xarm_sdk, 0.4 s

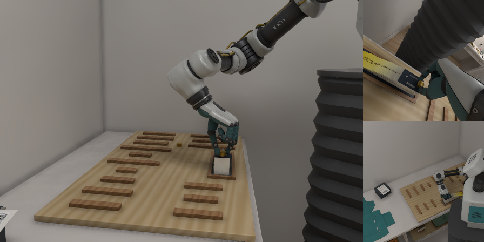R 217 -342 88, -1 1 -100, -61 79 2, 4, tips 9 33 125, 22 59 126, 6 45 70, -10 42 62, -21 41 56. Base. Camera 907 210 341, -68 -71 -20, -72 69 2
arm.set_servo_cartesian([217.3, -341.8, 87.6, 179.1, 0.2, -142.1])
arm.set_gripper_position(34)
arm.move_thumb(9.4, 33.2, 124.6)
arm.move_index(21.6, 59.0, 125.8)
arm.move_middle(6.5, 45.0, 69.6)
arm.move_ring(-9.8, 42.3, 61.7)
arm.move_little(-21.1, 40.7, 55.7)
base.move(0.0, 0.0, 0.0)

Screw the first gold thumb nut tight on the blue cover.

arm.set_servo_cartesian([217.1, -342.1, 87.5, 179.1, 0.2, -142.1])
arm.set_gripper_position(0)
arm.move_thumb(20.3, 50.2, 117.6)
arm.move_index(18.7, 44.0, 119.8)
arm.move_middle(6.5, 44.9, 69.6)
arm.move_ring(-9.9, 42.2, 60.9)
arm.move_little(-20.8, 40.8, 55.8)
base.move(0.2, 0.0, 0.0)
